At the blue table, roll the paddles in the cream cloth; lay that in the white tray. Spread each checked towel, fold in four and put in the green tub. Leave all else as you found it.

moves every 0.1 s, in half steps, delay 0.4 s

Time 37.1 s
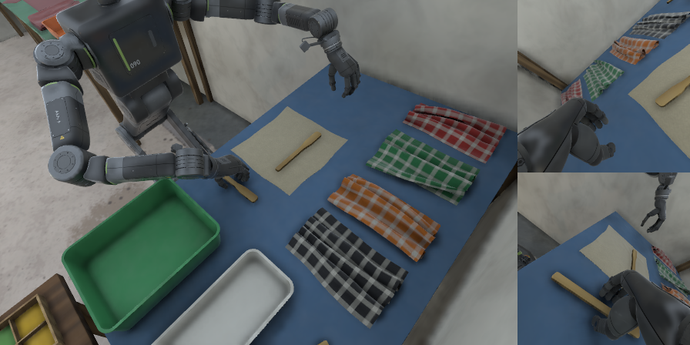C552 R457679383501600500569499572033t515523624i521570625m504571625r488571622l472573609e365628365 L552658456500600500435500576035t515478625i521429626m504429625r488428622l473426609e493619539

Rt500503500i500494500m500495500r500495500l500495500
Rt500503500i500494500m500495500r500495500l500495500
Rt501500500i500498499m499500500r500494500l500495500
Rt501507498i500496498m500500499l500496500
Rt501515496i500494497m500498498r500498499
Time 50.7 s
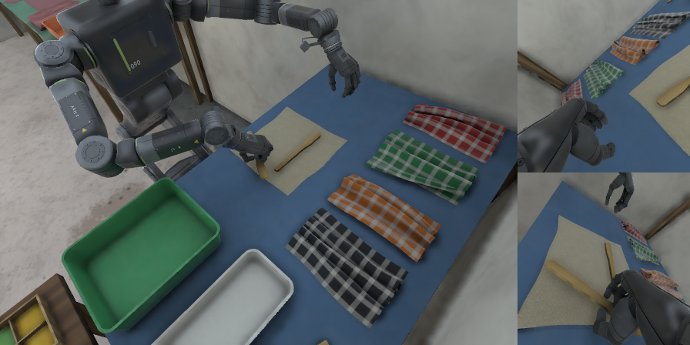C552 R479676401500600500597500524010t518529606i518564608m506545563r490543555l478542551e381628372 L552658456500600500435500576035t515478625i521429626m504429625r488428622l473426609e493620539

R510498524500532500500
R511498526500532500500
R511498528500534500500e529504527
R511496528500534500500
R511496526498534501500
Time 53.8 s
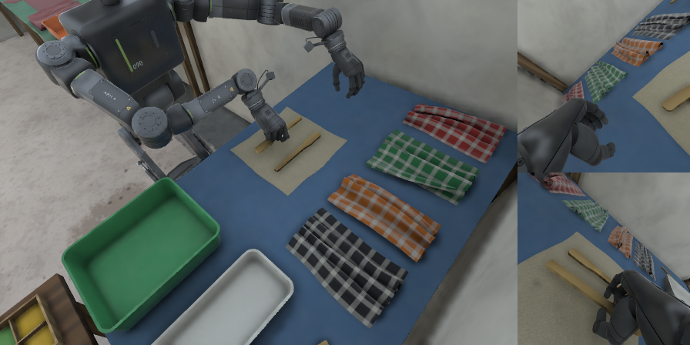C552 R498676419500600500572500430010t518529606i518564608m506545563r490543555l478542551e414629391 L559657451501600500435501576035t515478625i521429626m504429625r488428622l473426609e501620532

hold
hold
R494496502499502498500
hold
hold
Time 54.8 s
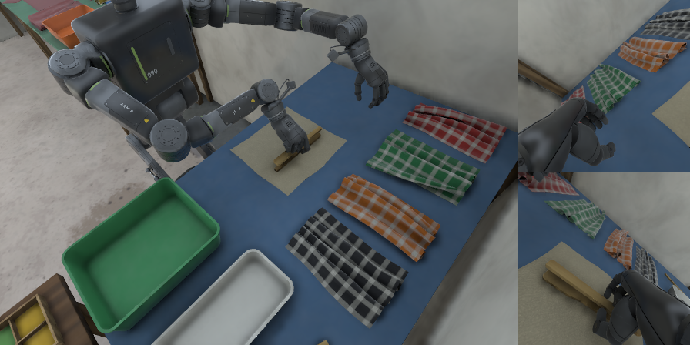C552 R510677408500600500571500429010t518529606i518564608m506545563r490543555l478542551e426629381 L571658440500600500435500576035t515478625i521429626m504428625r488428622l473426609e512620522

hold
R497500499
R498502501e504490498
R496506502500498500500e505486496
R497508499e505486496
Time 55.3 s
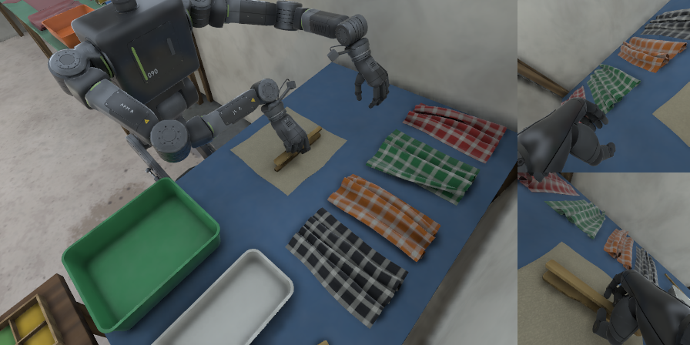C552 R510677408500600500571500430010t518529606i518564608m506545563r490543555l478542551e426629381 L571658440500600500435500576035t515478625i521429626m504428625r488428622l473426609e512620523

R497510499500496500500
R497512499
R496512500
R496512500500498500500
R496508500
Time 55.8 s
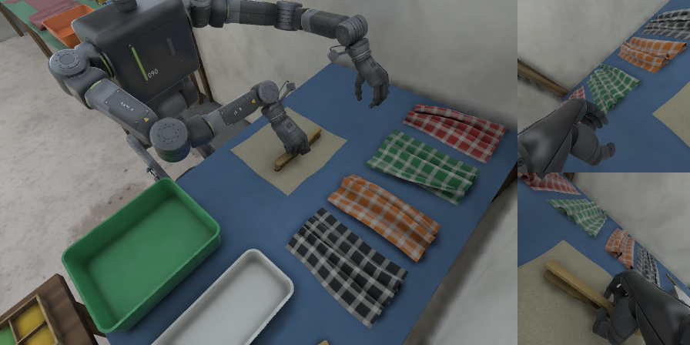C552 R510679408500600500572500430010t518529606i518564608m506545563r490543555l478542551e426627380 L571658440500600500435500576035t515478625i521429626m504428625r488428622l473426609e512620522

R497504499500498500500
R497500499
hold
hold
Rt500502499i501497499
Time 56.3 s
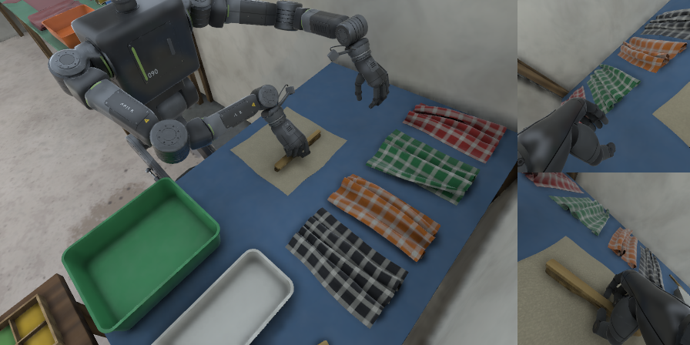C552 R510682408500600500573500432010t518529606i518564608m506545563r490543555l478542551e425628380 L571658440500600500435500576035t515478625i521429626m504428625r488428622l473426609e512620523

Rt501500500i500499500
Rt500499500i500501500
Rt500498500i500502500
Rt499497500i499502500
Rt499497500i499503500
Rt499497500i499503500m500499502r500499502l500499501
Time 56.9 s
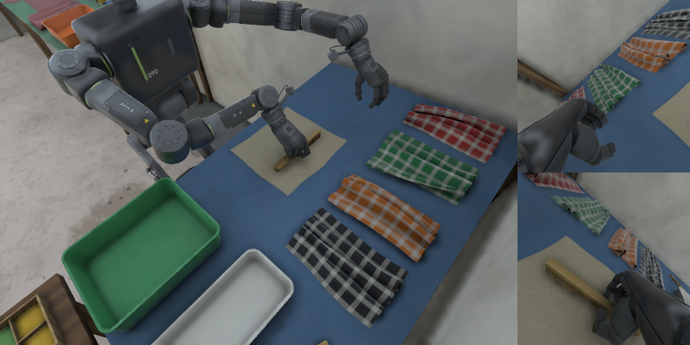C552 R510682408500600500573500432011t518529607i518565608m506545563r490543555l478542551e425628380 L571658440500600500435500576035t515478625i521429626m504428625r488428622l473426609e512620522

Ri500502500m500499506r500498504l500499504
Rm500500506r500497505l500499503
Rm500500506r500499506l501499505
Rm500500505l501500503
Rm500500504r500501503l500501503
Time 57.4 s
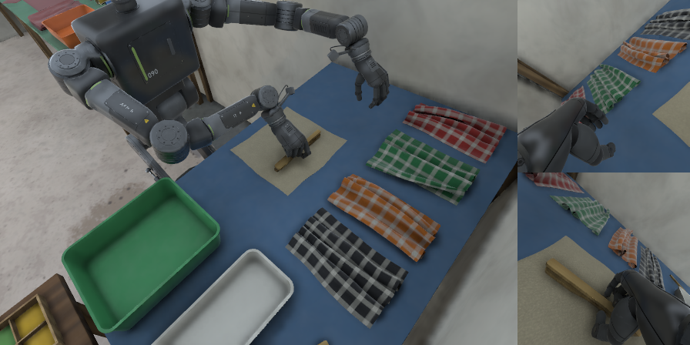C552 R510682408500600500573500432017t517525606i517569608m506544566r490542558l478541552e425628380 L571658440500600500435500576035t515478625i521429626m504428625r488428622l473426609e512620522

Rr500500502l500500502
Rr500500502
hold
Rr500499501l501500501
Rr500499501
Rl501499501
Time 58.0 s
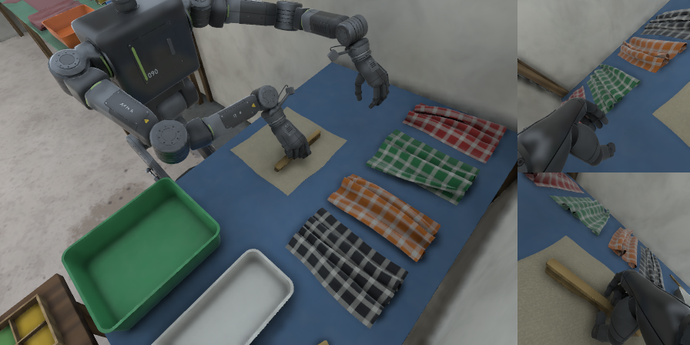C552 R510682408500600500573500432017t517524606i517569608m506544574r490541565l478540558e425628380 L571658440500600500435500576035t515478625i521429626m504428625r488428622l473426609e512620522

hold
Rt500501500i500499500
R497490499
R497480499
R497468499
R496462500
R495462498
R494468496
R494478492
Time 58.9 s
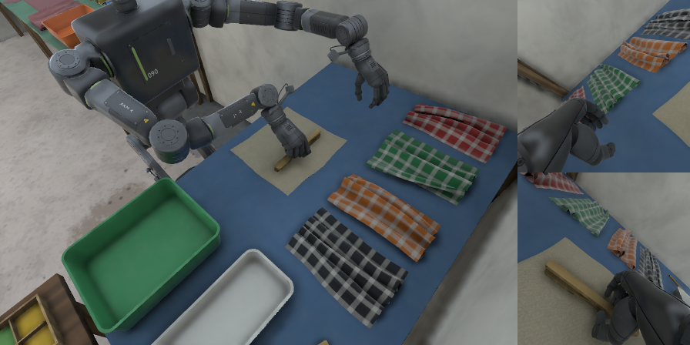C552 R510679408500600500573500432016t517525606i517568608m506544574r490540566l479539560e426627379 L571658440500600500435500576035t515478625i521429626m504428625r488428622l473426609e512620523

R493484488
R488488477500502500500e493490483
R484490467500504500500e488490477
R481490454500504500500
R477492445500504500500
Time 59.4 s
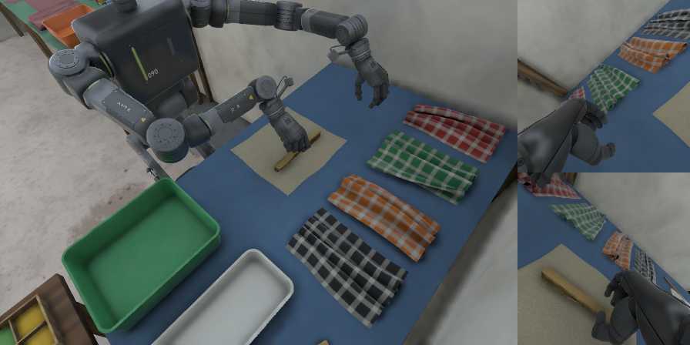C552 R509673407500600500573500432016t517525606i517568608m506544574r490540566l479539560e425625377 L571658440500600500435500576035t515478625i521429626m504428625r488428622l473426609e512620523

R474490433500506500500
R471490425500506500500
R469490420500508500500
R466492412500508500500e457490453
R464492407500508500500e452488451
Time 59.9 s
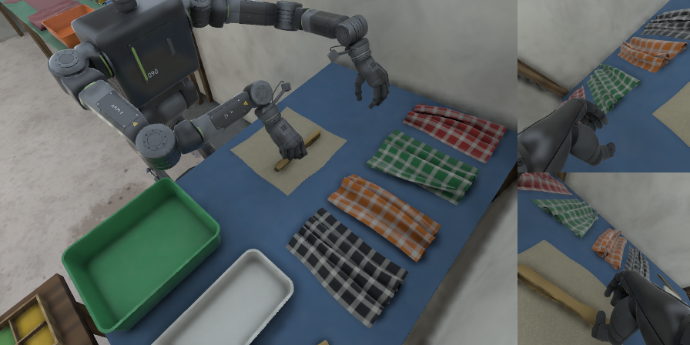C552 R504671393500600500570500429016t517525606i517568608m506544574r490540566l479539560e420624369 L571658440500600500435500576035t515478625i521429626m504428625r488428622l473426609e512620523

R463492401500508500500e448488452
R459492396500510500500e445490456
R459492391500510500500e444490458
R458492388500510500500e443490461
R458494388500510500500e444490465
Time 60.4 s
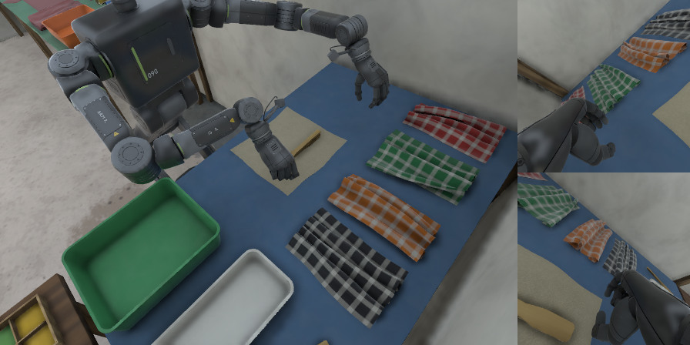C552 R497669374500600500566500425016t517525606i517568608m506544574r490540566l479539560e408622357 L571658440500600500435500576035t515478625i521429626m504428625r488428622l473426609e512620523

R457494386500510500500e446488468
R457494386500510500500e448488474
R457494386500510500500e451488477
R457494386499510498500e457488481
R458496388499510498500
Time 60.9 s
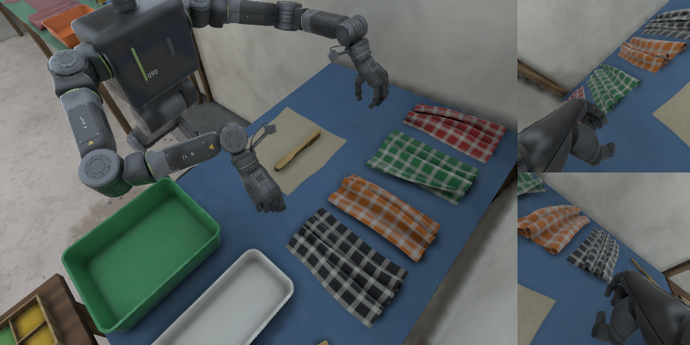C552 R487668347500600500560500420016t517525606i517568608m506544574r490540566l479539560e394619348 L571658440500600500435500576035t515478625i521429626m504428625r488428622l473426609e512620523

R459494389500510500500
R459496396500510500500
R462494397500510500500
R464494402497508499500
R467494410497508499500e494488496
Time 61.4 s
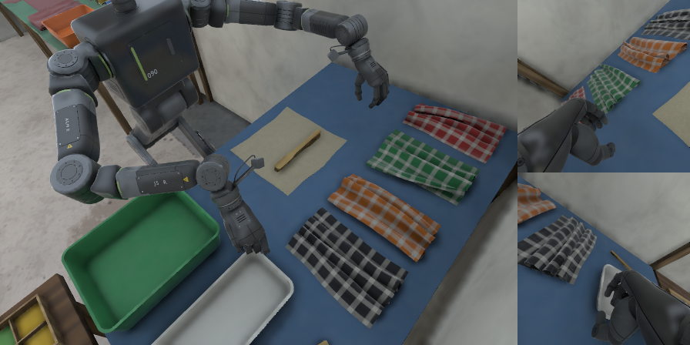C552 R477667319500600500553500415016t517525606i517568608m506544574r490540566l479539560e384616344 L571658440500600500435500576035t515478625i521429626m504428625r488428622l473426609e512619523

R467496416498508501500e499490498
R470496422500508500500e504488498
R473498433500506500500
R476496441
R480496452499504498500
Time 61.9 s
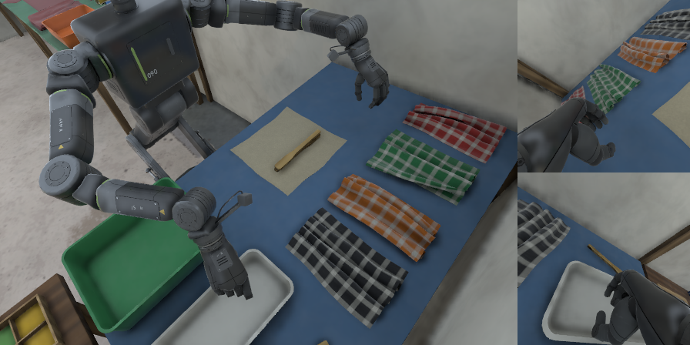C552 R468666296500600500546500411016t517525606i517568608m506544574r490540566l479539560e381614342 L571658440500600500435500576035t515478625i521429626m504428625r488428622l473426609e512619523

R486496460499504498500
R489498474
R493496483498502501500
R494498492
hold
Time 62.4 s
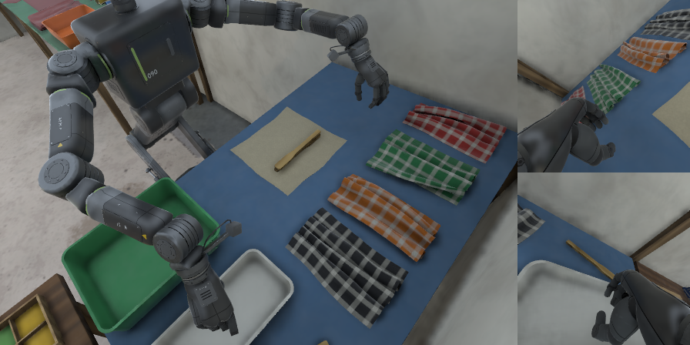C552 R463667282500600500543500410016t517525606i517568608m506544574r490540566l479539560e383613343 L571658440500600500435500576035t515478625i521429626m504428625r488428622l473426609e512620523

hold
hold
B501500500
B507500500
B519500500
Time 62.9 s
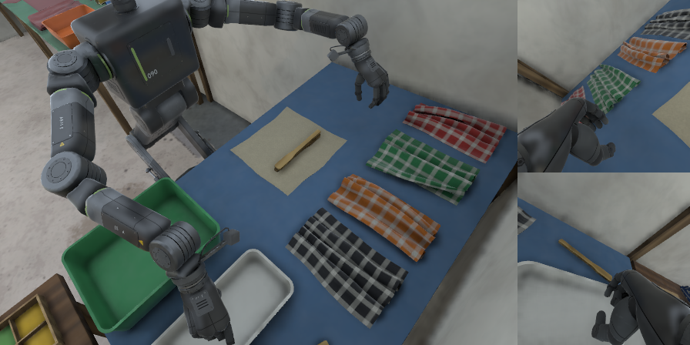C552 R462666279500600500542500409016t517525606i517568608m506544574r490540566l479539560e384613343 L571658440500600500435500576035t515478625i521429626m504428625r488428622l473426609e512620523

B533500500
B545500500
R507506495 B551500500
B553500500
B549500500
B542500500
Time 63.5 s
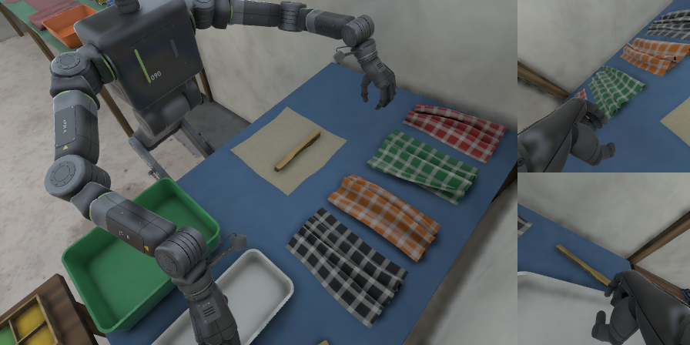C552 R470666272500600499542499409016t517525606i517568608m506544574r490540566l479539560e393613335 L579657433501600500435500576035t515478625i521429626m504428625r488428622l473426609e521620515

B531500499
B517500499
hold
hold
hold
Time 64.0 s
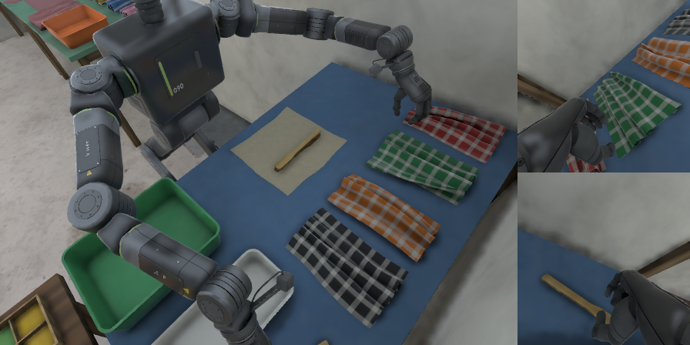C552 R489667256500600500542500409016t517525606i517568608m506544574r490540566l479539560e409613319 L598658416500600500435500576035t515478625i521429626m504428625r488428622l473426609e538619500

hold
hold
hold
hold
hold
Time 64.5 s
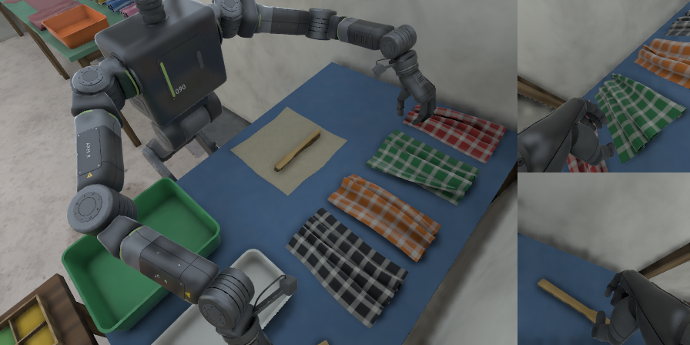C552 R489666256500600499542499409016t517525606i517568608m506544574r490540566l479539560e410613319 L598657416500600500435500576035t515478625i521429626m504428625r488428622l473426609e539620499

hold
hold
hold
R499504503
R497512503
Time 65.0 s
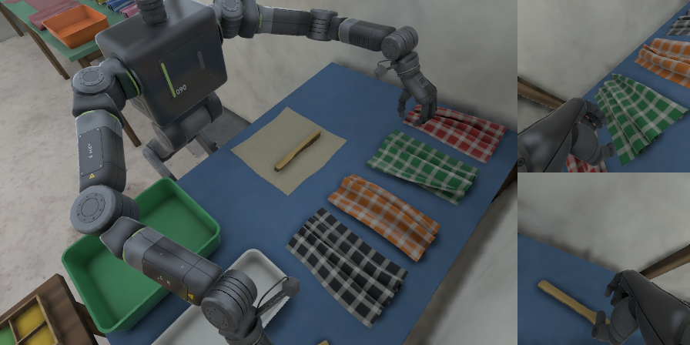C552 R489666255500600499542500409016t517525606i517568608m506544574r490540566l479539560e411613319 L598658415500600500435500576035t515478625i521429626m504428625r488428622l473426609e539620498

R497524503
R497530503
R497534503
R497534503502498499500
R497532503
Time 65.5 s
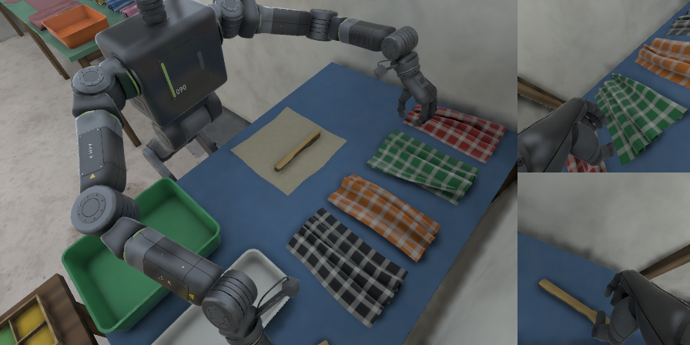C552 R489669256500600500542500409016t517525606i517568608m506544574r490540566l479539560e411614319 L598658415500600500435500576035t515478625i521429626m504428625r488428622l473426609e539620498

R499528503
R499530503
R498530501
R497528499
R498522501
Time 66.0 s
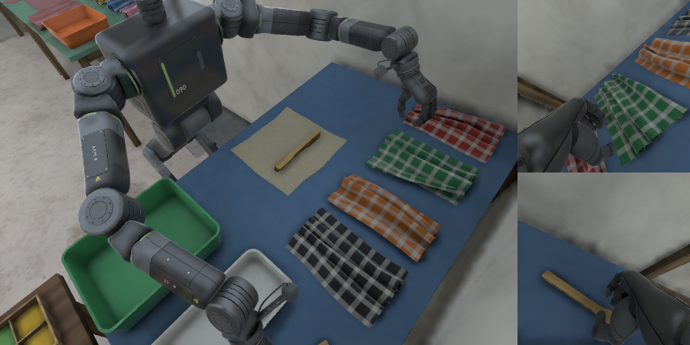C552 R489677256500600501542501409016t517525606i517568608m506544574r490540566l479539560e412618320 L598658415500600500435500576035t515478625i521429626m504428625r488428622l473426609e539620498

R498518501
R498512501
hold
Ri500501500
hold
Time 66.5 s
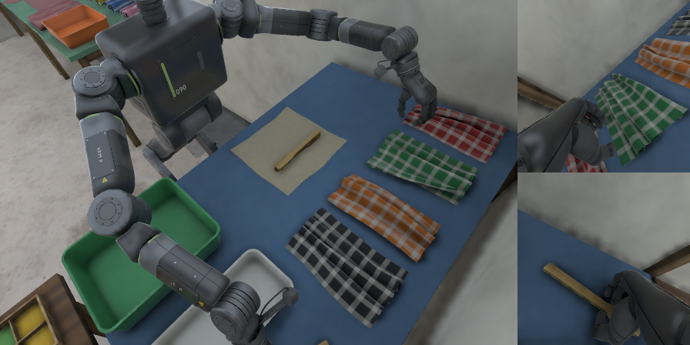C552 R489684256500600500543500409016t517525606i517568608m506544574r490540566l479539560e414621322 L598658415500600500435500576035t515478625i521429626m504428625r488428622l473426609e539620498

hold
Rt500505500i500496501
hold
Ri500496501
R497502503t500499500i500500501
Rt500500499i500498499r500500499l500500499
Rt501503498i501496498m500500497r500500497l500500497
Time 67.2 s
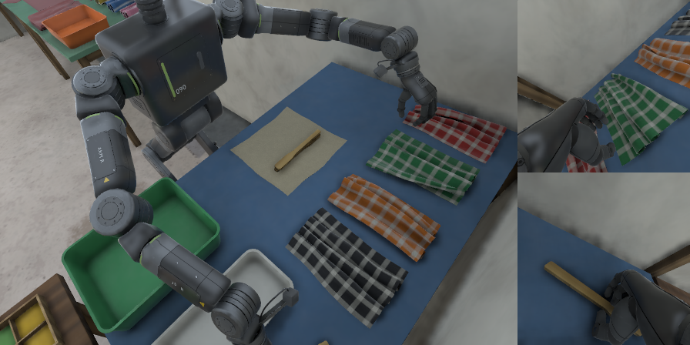C552 R489684256500600500542500409011t517528606i517566607m506544574r490540566l479539560e414621322 L598658415500600500435500576035t515478625i521429626m504428625r488428622l473426609e539620498

Rt500503499
Rt500504499i500496499m500500497r500500497l501500497
Rm500500497r500500497
Rm500500497r500500497l501501498
Ri501495499m500500497r500500497l500500498
hold
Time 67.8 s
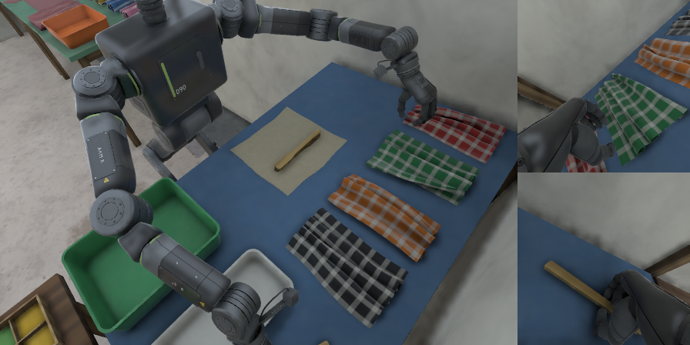C552 R489685256500600500542500409010t517529606i518564606m506544571r490540563l479539557e414621322 L598658415500600500435500576035t515478625i521429626m504428625r488428622l473426609e539620498

Rm500500497r500501497l500500498
hold
Rm500500497l500501498
hold
Rm500501498r500501499l500501499
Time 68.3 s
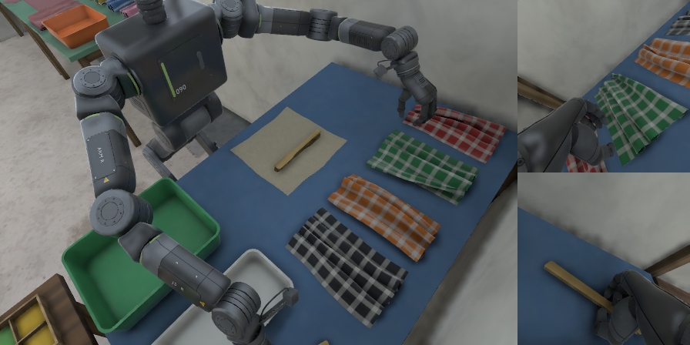C552 R489685256500600500542500409010t517529606i518564607m506544567r490540559l479539554e414621322 L598658415500600500435500576035t515478625i521429626m504428625r488428622l473426609e539620498

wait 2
R498500501r499501499l500501499
R498496501
R496492502
R496486502
R498480501
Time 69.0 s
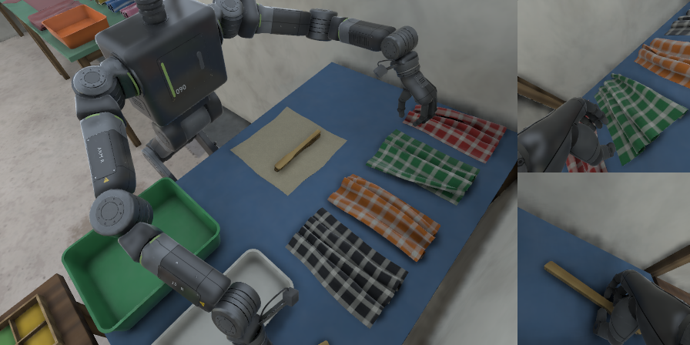C552 R489685256500600500542500409010t517529606i518564607m506545563r490542557l478541551e414621322 L598658415500600500435500576035t515478625i521429626m504428625r488428622l473426609e539620498

R498476501
R499476503
R498474501
R498474501
R498472501
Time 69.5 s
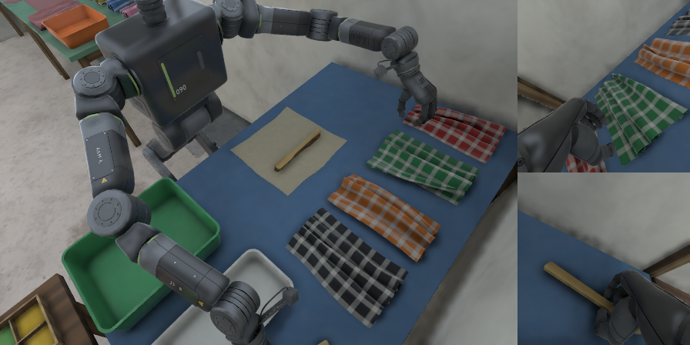C552 R489682256500600500543500409010t517529606i518564607m506545563r490542556l478542551e413620321 L598658415500600500435500576035t515478625i521429626m504428625r488428622l473426609e539620498

R499470503
R500464504
R499460509e492480492
R502460510500498500500e492478492
R503466512
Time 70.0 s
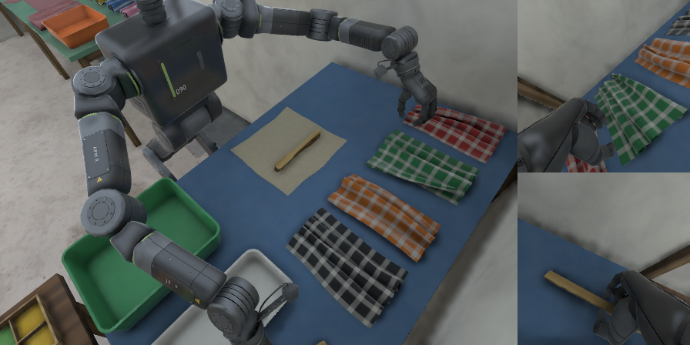C552 R489676256500600500542500409010t517529606i518564607m506545563r490542556l478542551e412618320 L598658415500600500435500576035t515478625i521429626m504428625r488428622l473426609e539620498

R503476514500498500500
R506484519500498500500
R506492526500496500500
R509498533500496500500
R510500539500496500500
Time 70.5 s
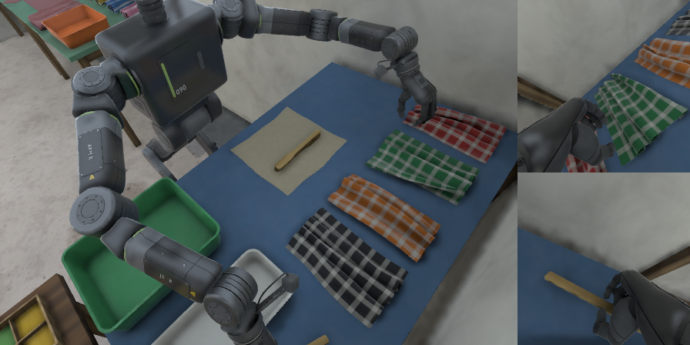C552 R490668258500600500543500410010t517529606i518564607m506545563r490542556l478542551e409614318 L598658415500600500435500576035t515478625i521429626m504428625r488428622l473426609e539620498

R515498546500494500500
R516498554500494500500
R519500561500494500500
R521500567500494500500
R524500574500492500500
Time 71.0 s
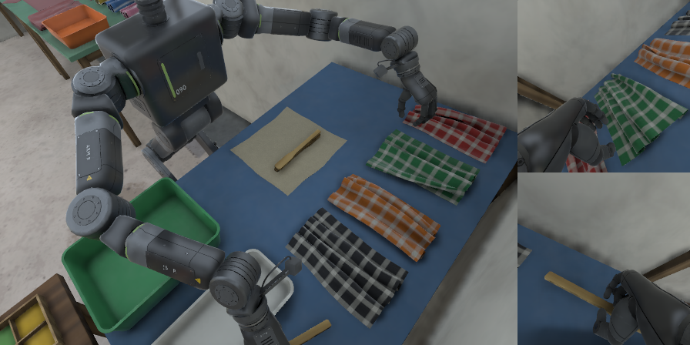C552 R493667266500600500547500411010t517529606i518564607m506545563r490542556l478542551e408614318 L598658415500600500435500576035t515478625i521429626m504428625r488428622l473426609e539620498

R526498578502492499500e508502503
R526500584502492499500e512502504
R528498584500492500500e516502507
R528500590500490500500e521508509
R529498592500490500500e525508509
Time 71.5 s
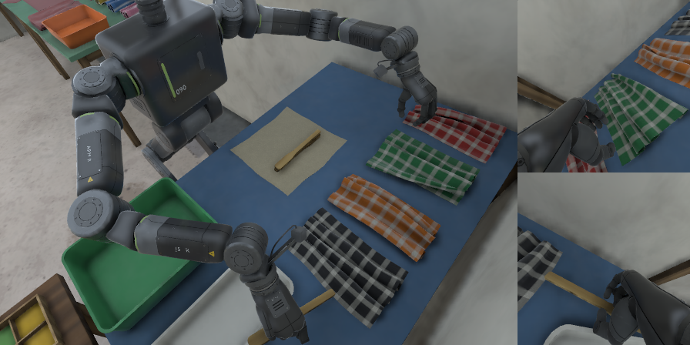C552 R499668283500600500552500414010t517529606i518564607m506545563r490542556l478542551e408616319 L598658415500600500435500576035t515478625i521429626m504428625r488428622l473426609e539620498

R530500594500490500500e529510512
R529500592500492500500e534510514
R531498595502490499500e537508515
R530500594503490501500
R530500594501490502500
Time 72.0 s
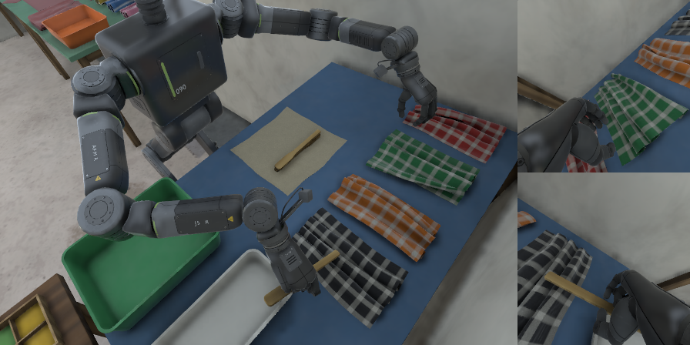C552 R507668304500600500558500418010t517529606i518564607m506545563r490542556l478542551e412618320 L598658415500600500435500576035t515478625i521429626m504428625r488428622l473426609e539620498

R530500594500492500500
R527500593500492500500
R528498590500492500500e546506527
R527498586500492500500e546502527
R525498583500492500500
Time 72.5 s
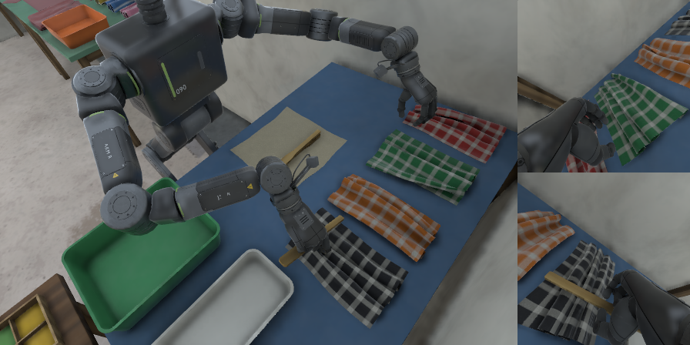C552 R515668327500600500564500423010t517529606i518564607m506545563r490542556l478542551e422620325 L598658415500600500435500576035t515478625i521429626m504428625r488428622l473426609e539620498

R524500579500492500500
R523498573500492500500
R521498567501494497500
R519498561501494497500
R515500557
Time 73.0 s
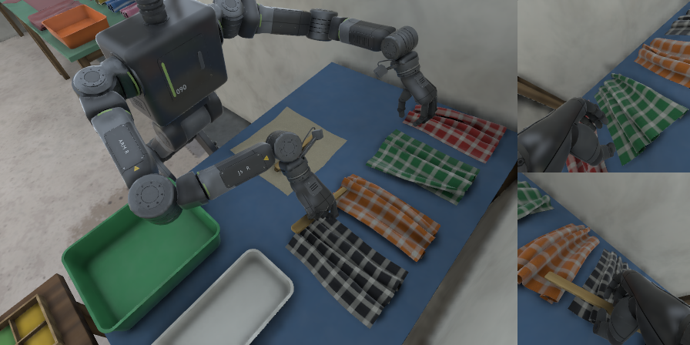C552 R522669348499600500569500428010t517529606i518564607m506545563r490542556l478542551e433622331 L598658415500600500435500576035t515478625i521429626m504428625r488428622l473426609e539620498

R514498549500496500500e530496525
R512498538500496500500
R509498531
R505498522500498500500
R502498514
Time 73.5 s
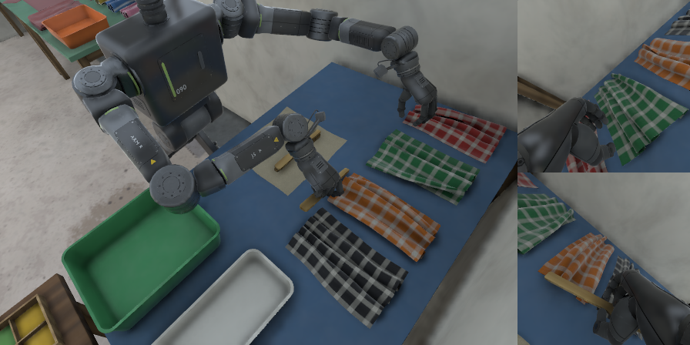C552 R527669363500600500572500431010t517529606i518564607m506545563r490542556l478542551e441623338 L598658415500600500435500576035t515478625i521429626m504428625r488428622l473426609e539620498

hold
hold
hold
B499500500
B493503500
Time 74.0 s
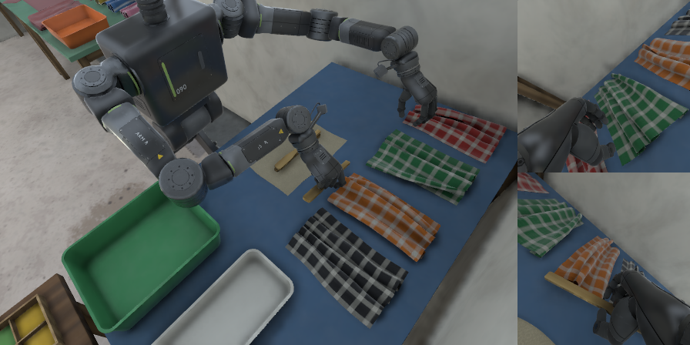C552 R529669368500600500573500432010t517529606i518564607m506545563r490542556l478542551e444623341 L598658415500600500435500576035t515478625i521429626m504428625r488428622l473426609e539620498

B480508500
B466515500
B454520500
B446523500
B442524500
B445523500
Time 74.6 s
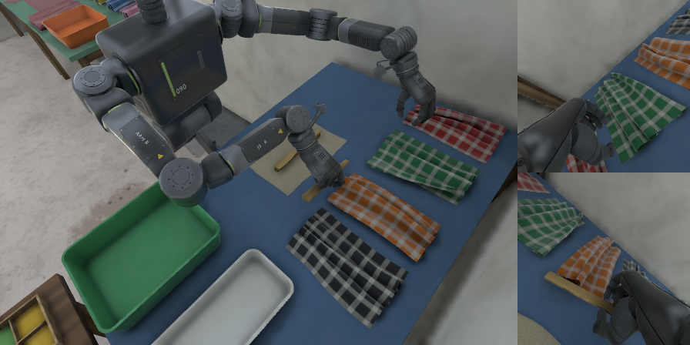C552 R527670371500600501573501432010t517529606i518564607m506545563r490542556l478542551e440623348 L596659419500600501435499576035t515478625i521429626m504428625r488428622l473426609e536619506

B452520500
B462516500
B475510500
B489505500
hold
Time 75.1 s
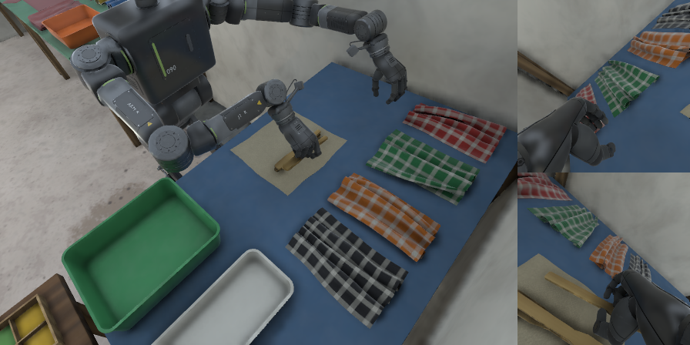C552 R514668400500600500573500432010t517529606i518564607m506545563r490542556l478542551e427623375 L583657448500600500435500576035t515478625i521429626m504428625r488428622l473426609e523620532

hold
hold
hold
hold
Rt501503499r500501500
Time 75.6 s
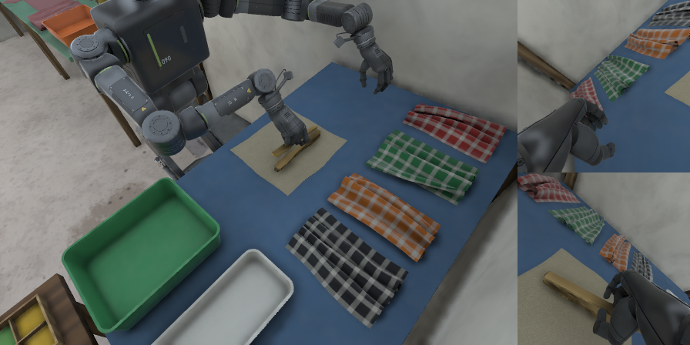C552 R510669408500600500573500432010t517529606i518564607m506545563r490542556l478542551e424623381 L579658456500600500435500576035t515478625i521429626m504428625r488428622l473426609e520620538

hold
hold
hold
Rt500505498i500495498
hold
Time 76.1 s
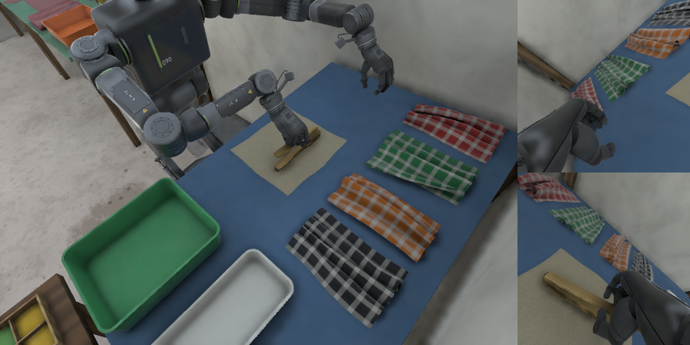C552 R510669408500600500573500432010t518529607i518564607m506545563r490543556l478542550e424623381 L579658456500600500435500576035t515478625i521429626m504428625r488428622l473426609e520620538

R498500501
R498502501
R498506501500502500500
R498508501
R498512501500502500500
